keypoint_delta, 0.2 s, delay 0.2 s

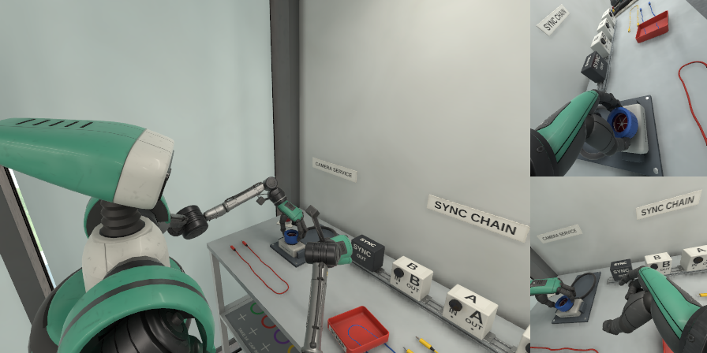R 158 515 735, -25 64 73, 95 0 32, 52, tips 15 1 125, 15 92 125, 6 43 74, -10 40 66, -21 39 60. L 79 635 996, -1 100 0, -86 -1 51, 50, tips 13 -14 124, 25 -79 125, 7 -79 125, -10 -40 61, -21 -40 55. Base. Camera 714, -2 36 93, 100 4 0

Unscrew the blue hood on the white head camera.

R500500500496500499505500502t500500500i500500500m500500500r500500500l500500500 L500499500511501444492501555t507463490i497520496m499520494r500499496l500500498 B500500500
